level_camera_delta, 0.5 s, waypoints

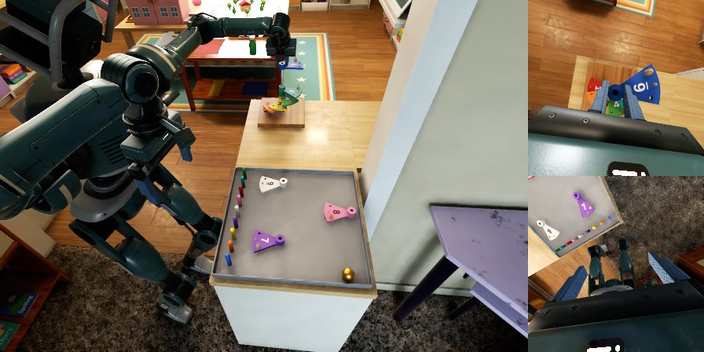R -204 411 387, 0 100 0, -35 0 -94, 110. L 51 548 1133, 6 87 50, 99 1 -13, 25. Base. Camera 801, -3 74 68, 100 4 0

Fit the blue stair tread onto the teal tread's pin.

R500500500 L500556500500500500475 B500500500
